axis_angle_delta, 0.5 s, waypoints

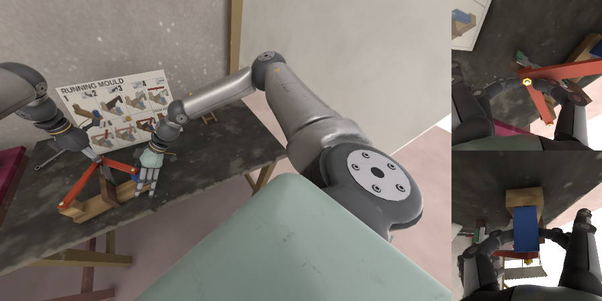R 539 33 68, 10 69 -71, -99 13 -1, 30, tips 0 -25 129, 23 87 141, 0 23 130, -23 77 145. L 686 127 112, 0 0 -100, -95 -30 0, 17, tips 0 19 129, 23 -102 129, 0 -16 131, -23 -101 130. Base. Camera 115 -48 585, 48 -39 -79, -63 -78 0

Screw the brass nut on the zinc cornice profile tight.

right position: 0.0 0.0 0.0; gripper: 1.6; thumb: 0.0 0.7 -0.3; index: 0.0 0.3 -0.1; middle: 0.0 -1.3 -0.6; ring: 0.0 0.1 0.0
left position: 0.1 -0.1 0.1; rotation: -0.02 -0.03 -1.00 11.0; gripper: 0.0; thumb: 0.0 -0.8 -0.4; index: 0.0 0.2 0.2; middle: 0.0 1.2 -0.6; ring: 0.0 0.0 0.2
base: 0.0 0.0 0.0
